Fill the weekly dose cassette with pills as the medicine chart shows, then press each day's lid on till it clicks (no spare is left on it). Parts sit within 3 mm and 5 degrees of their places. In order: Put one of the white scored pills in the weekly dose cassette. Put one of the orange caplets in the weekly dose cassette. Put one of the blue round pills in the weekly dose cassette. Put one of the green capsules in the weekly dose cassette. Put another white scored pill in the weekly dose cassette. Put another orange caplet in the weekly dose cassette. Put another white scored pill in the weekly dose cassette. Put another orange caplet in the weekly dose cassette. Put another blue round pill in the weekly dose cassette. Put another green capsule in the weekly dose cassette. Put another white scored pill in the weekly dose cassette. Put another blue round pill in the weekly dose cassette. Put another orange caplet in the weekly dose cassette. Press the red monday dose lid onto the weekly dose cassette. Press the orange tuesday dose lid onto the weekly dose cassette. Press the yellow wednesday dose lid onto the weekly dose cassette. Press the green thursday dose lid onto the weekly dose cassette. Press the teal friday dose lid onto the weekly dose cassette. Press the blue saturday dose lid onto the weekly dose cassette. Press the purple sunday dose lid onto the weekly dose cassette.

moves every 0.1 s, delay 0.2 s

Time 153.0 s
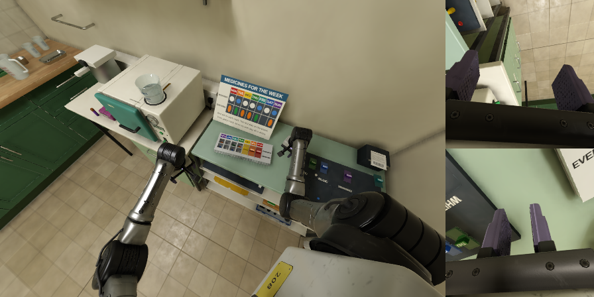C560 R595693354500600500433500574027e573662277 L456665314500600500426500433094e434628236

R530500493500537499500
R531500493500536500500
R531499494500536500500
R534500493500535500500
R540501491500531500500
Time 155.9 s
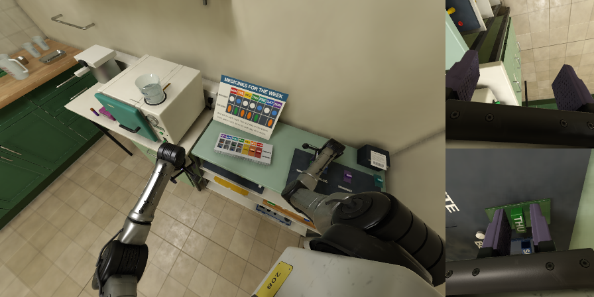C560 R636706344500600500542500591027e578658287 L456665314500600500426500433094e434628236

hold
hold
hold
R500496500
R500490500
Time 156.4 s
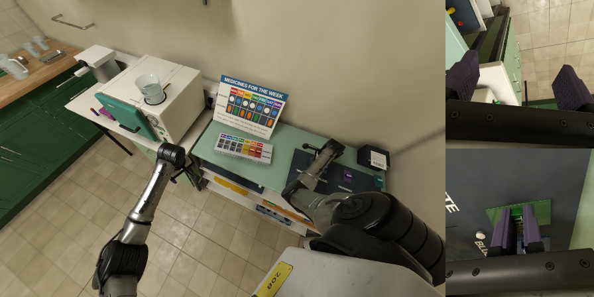C560 R636706344500600500542500591012e578658287 L456665314500600500426500433094e434628236

R497480501500499500500
R491469502500498500500
R481468505499491500500
R469476508499481500500
R462487509500471500500
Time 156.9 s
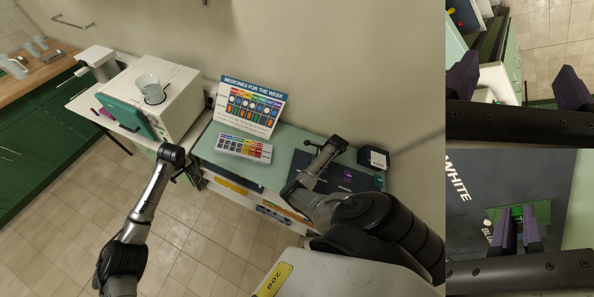C560 R633696345500600501539499592012e576658287 L456665314500600500426500433094e434628236

R461495508500465500500
R462499508499463500500
R463501509500462501500
R463501509500462501500
R463501508500462500500
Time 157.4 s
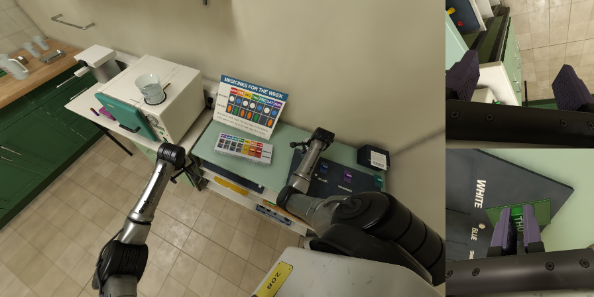C560 R614690350501600500482500598012e572661282 L456665314500600500426500433094e434628236

R463500509500462500500
R463500509500462501500
R464500509499462501500
R464500508500462500500
R463500509500462500500
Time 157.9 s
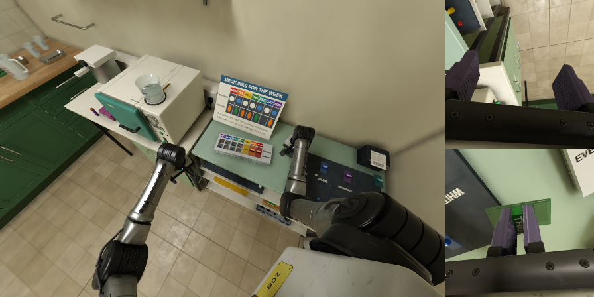C560 R593690354500600500421500562012e574662277 L456665314500600500426500433094e434628236

R463501509500462500500
R463500509500462501500
R463500509500462501500
R464500509500463500500
R464500509500463500500
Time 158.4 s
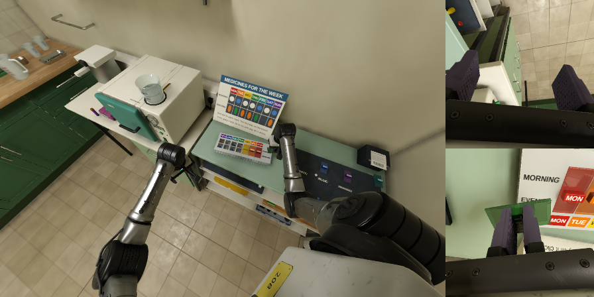C560 R573691359500600500400500494012e578661279 L456665314500600500426500433094e434628236

R463499509500462500500
R463500509500462501500
R463500509499463501500
R462500509500463500500
R458501510500466500500
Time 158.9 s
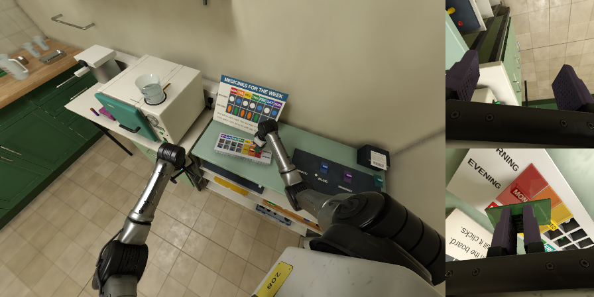C560 R553691364500600500429500430012e581658287 L456665314500600500426500433094e434628236

R452503511500472501500
R455509511500481501500
R466518508
R480522504500499500500
R492519501
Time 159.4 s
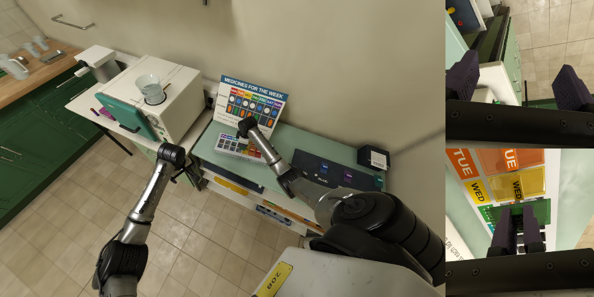C560 R530694369500600500472500404012e573653299 L456665314500600500426500433094e434628236

R499512500
hold
hold
hold
hold
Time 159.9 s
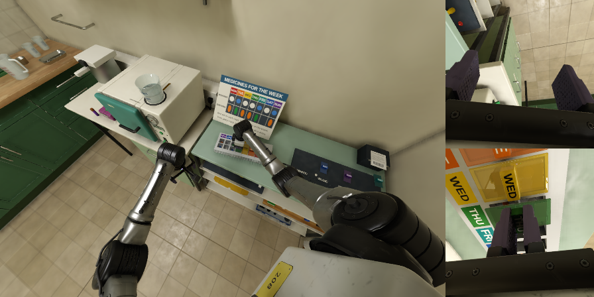C560 R527701370500600500471500404012e569653300 L456665314500600500426500433094e434628236

R501501500
R501502500
R501503501
R500504501
R500504500
R500504499
R500505500
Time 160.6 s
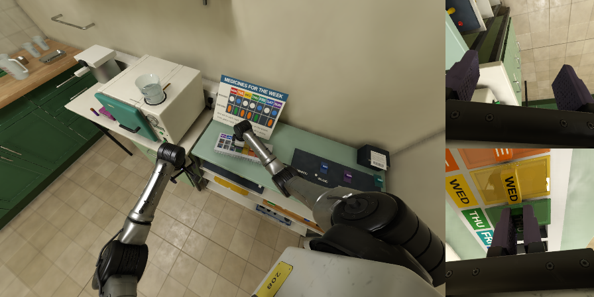C560 R527702370500600500471500404012e568653300 L456665314500600500426500433094e434628236

R500505500
hold
R500505499
R500504499
R500501500
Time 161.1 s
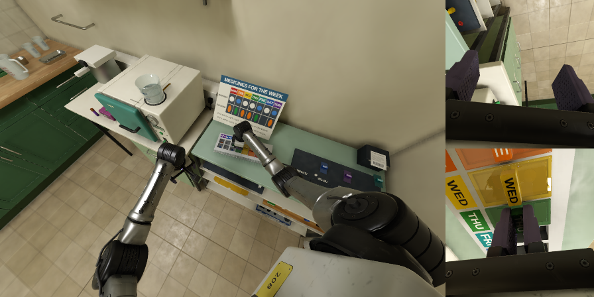C560 R527703370500600500471500404012e568653300 L456665314500600500426500433094e434628236

R500499500
hold
R500498500
hold
hold
R500500500
hold
hold
hold
R500500500500500500515
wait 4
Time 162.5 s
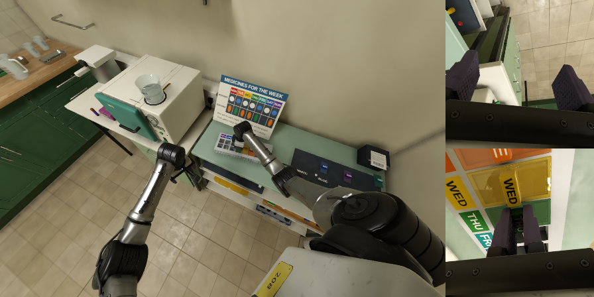C560 R527703370500600500471500404015e568653300 L456665314500600500426500433094e434628236

hold
R500497500
R500491500
R505484499500501500500
R514478497500504500500
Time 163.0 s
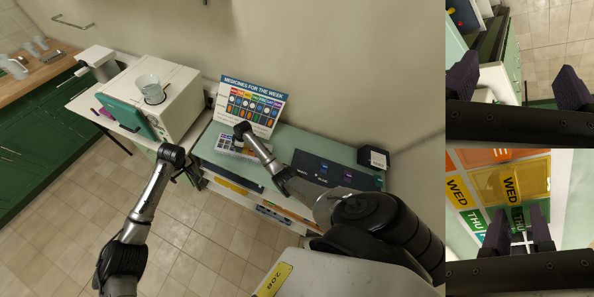C560 R527702370500600500471500404027e568653300 L456665314500600500426500433094e434628236

R526479494500511500500
R537485492500521500500
R545492490500530500500
R548496488500535500500
R550498488500536500500
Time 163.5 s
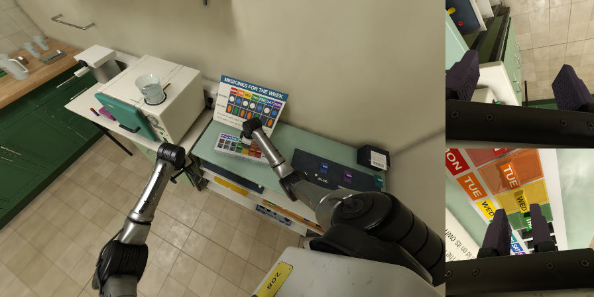C560 R540692367500600500450500413027e576654296 L456665314500600500426500433094e434628236

R550499489500536500500e508508476
R551499489500537500500
R550499488499537500500
R550499489499536499500
R549499489500534499500
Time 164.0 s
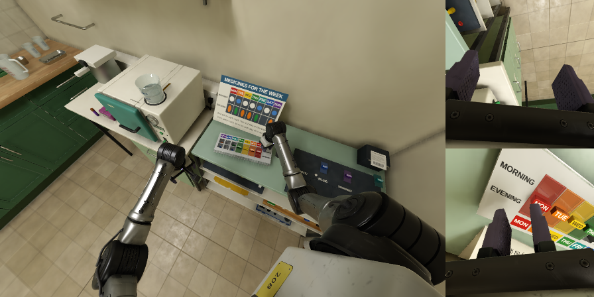C560 R567691361499600500406500465027e583659283 L456665314500600500426500433094e434628236

R547499490500529499500
R545499490500518500500
R539499492500509500500
R527499494
R515499496
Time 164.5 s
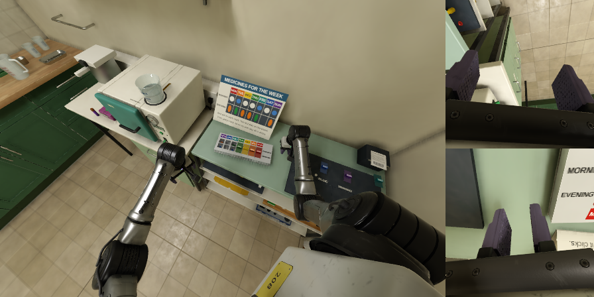C560 R593691355500600500401500514027e587660276 L456665314500600500426500433094e434628236

R506499498
R502500500
hold
hold
B498499500
B489496500
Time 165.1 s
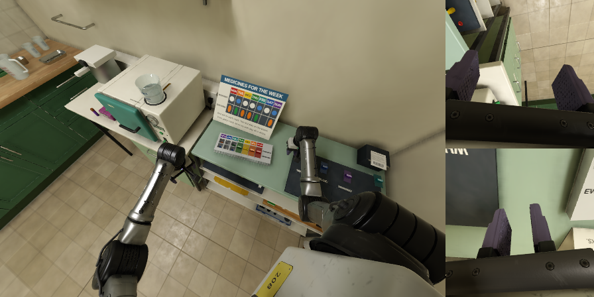C560 R599690354500600500401500516027e591659274 L456665314500600500426500433094e434628236

B475490500
B461484500
B452481500
B448480500
B450480500
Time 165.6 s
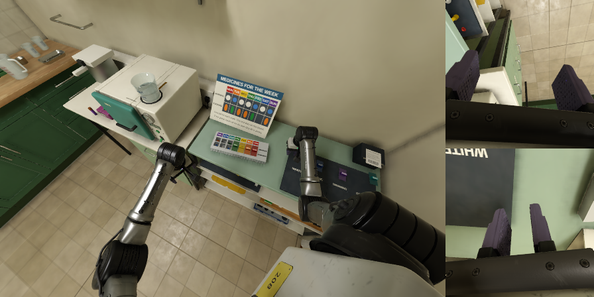C560 R598687351500600500401500515027e590657271 L455662311500600500426500433094e434625233

B457483500
B469488500
R496500501 B483493500
hold
hold
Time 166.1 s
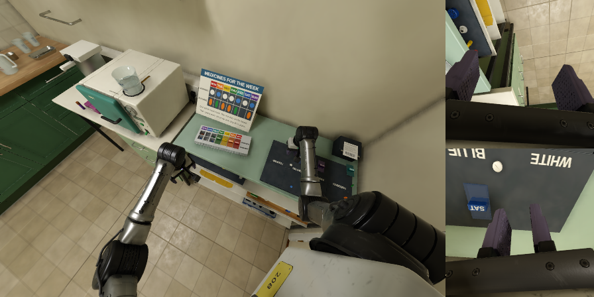C560 R600683351500600500401500515027e591652272 L457659312500600500426500433094e434620234

hold
hold
hold
hold
hold
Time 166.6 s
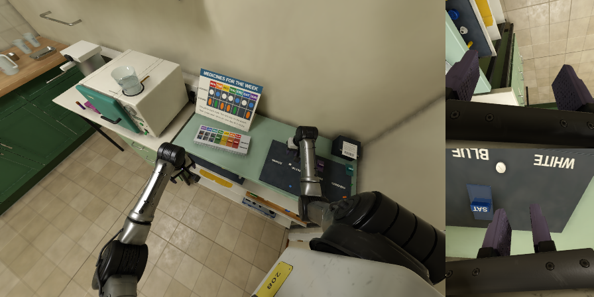C560 R596689351500600500401500515027e588658271 L453664310500600500426500433094e431626232

R507500498
R515500497500501500500
R529501494500504500500
R541501491500509500500
R547501489500520500500
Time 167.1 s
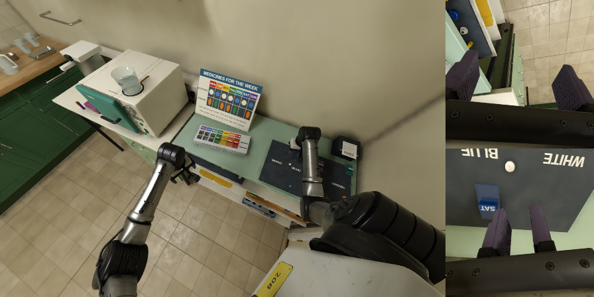C560 R600689350500600500401500516027e589658270 L453664310500600500426500433094e431626232

R549502489500531500500
R549502489500536500500
R550501489500537499500
R551501489500538499500
R550501489500539500500
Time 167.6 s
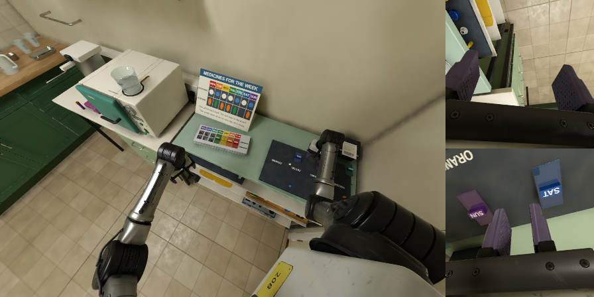C560 R626690344500600500421500561027e594656270 L453664310500600500426500433094e431626232

R549501489500539500500
R550501489500538499500
R550501489500538499500
R551501489500538499500
R551502489500536499500
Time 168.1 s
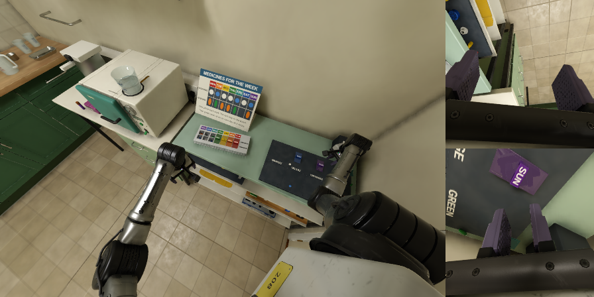C560 R653691338499600500480500598027e598653276 L453664310500600500426500433094e431626232

R550503489500531499500
R545507490500520499500
R538512492500509499500
R523515495
R509513498
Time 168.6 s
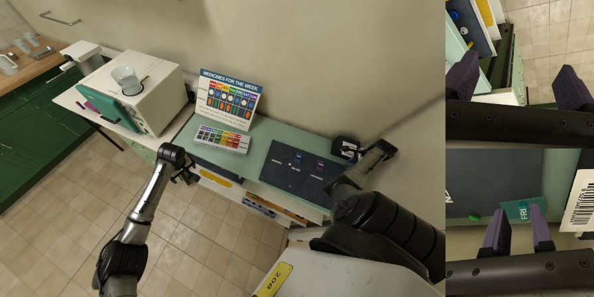C560 R679694332500600500532500595027e611642284 L453664310500600500426500433094e431626232

R501509499500500500500
hold
hold
hold
hold
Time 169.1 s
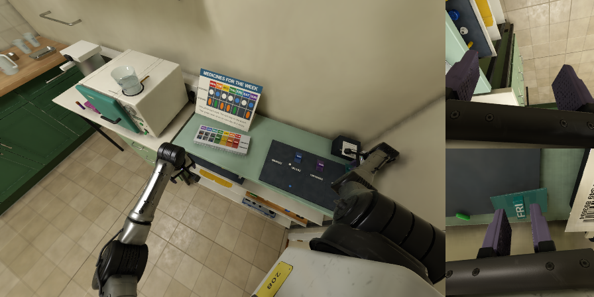C560 R683698331500600500533500594027e617637286 L453664310500600500426500433094e431626232

hold
R500503500
R500506500
R500511500
R499514501
R499512500
R500508500
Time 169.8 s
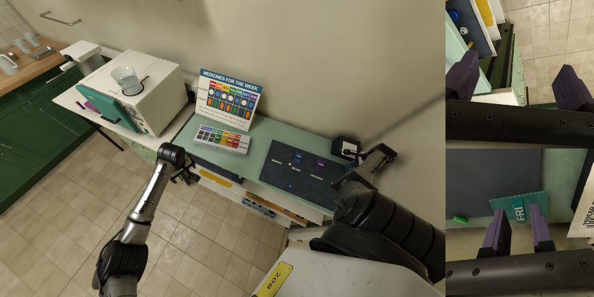C560 R683701331500600500533500594027e617637286 L453664310500600500426500433094e431626232

R500504500
hold
R500500500
hold
R501500500500500500473
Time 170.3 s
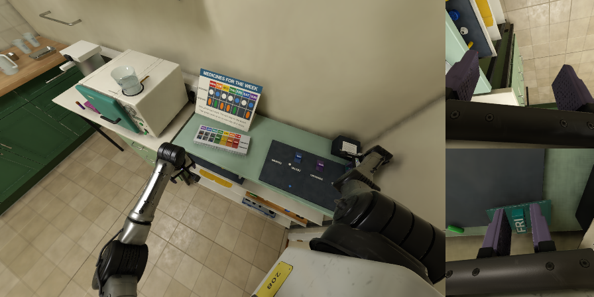C560 R683705331500600500533500594027e618636287 L453664310500600500426500433094e431626232

hold
hold
hold
hold
hold
hold
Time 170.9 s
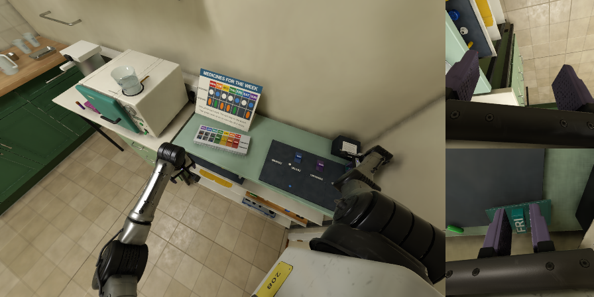C560 R683705331500600500533500594021e618635287 L453664310500600500426500433094e431626232

hold
R499499500
R499495500
R500489500
R498479501
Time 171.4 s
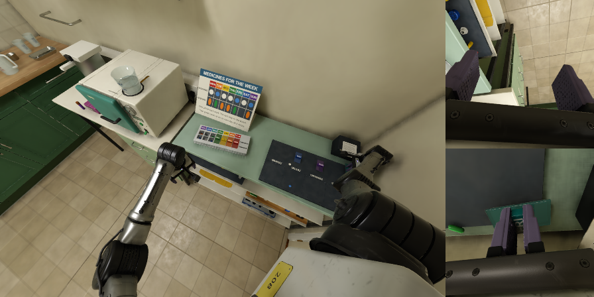C560 R683704331500600500533500594012e618636287 L453664310500600500426500433094e431626232

R494471502
R484471504
R473475506
R460483509
R453490510
